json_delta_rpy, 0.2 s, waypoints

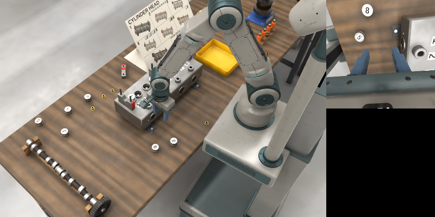R 380 198 159, -1 0 -100, 99 -13 -1, 45. Base. Camera -96 897 1312, 34 -50 -80, -83 -55 0

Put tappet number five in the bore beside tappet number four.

{"arm": {"position": {"x": -46.0, "y": 4.4, "z": -31.1}, "rotation": {"roll": 0.0, "pitch": 0.2, "yaw": 0.0}}}
